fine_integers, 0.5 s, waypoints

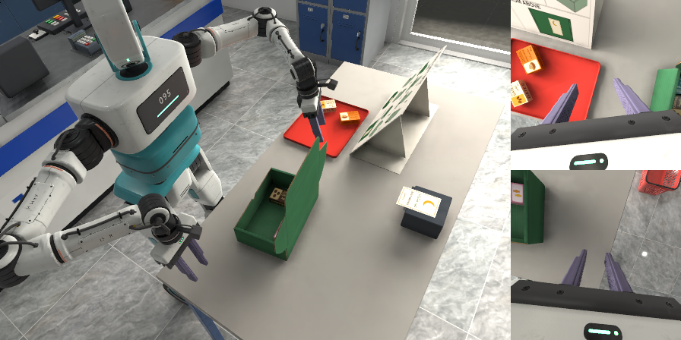R 375 -298 921, 18 0 -98, 0 -100 0, 40. L 476 341 904, 23 6 -97, 28 -96 1, 79. Base. Camera 814 -559 1818, -39 53 -75, 88 47 -12
37548,-29798,92149,-31292,-30,-2773,4000,47578,34094,90408,-30618,-4385,-3654,7881,0,0,0

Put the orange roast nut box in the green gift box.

37587,-29803,92162,-31300,-32,-2777,4000,50717,53029,88111,-29685,-7369,-3635,7881,22,-9,-3
